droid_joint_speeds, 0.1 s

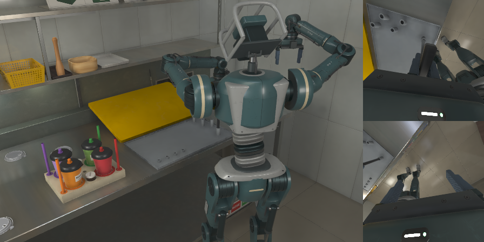R joints 131 62 -99 97 -67 114 -142, 401 -338 434, 0 0 -100, 0 -100 0, 110. L joints 102 16 -102 91 102 -82 14, 453 17 226, 0 -1 -100, -85 -52 0, 17. Torso joints 486. Base. Camera -1189 469 902, 89 -13 -43, -15 -99 -2

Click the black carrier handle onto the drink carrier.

[0.01, -0.01, 0.00, -0.01, 0.01, 0.01, 0.00, 0.00, 0.29, 0.13, 0.00, -0.08, 0.28, -0.13, 0.55, 0.92, -0.004, 0.000, 0.000, 0.00]
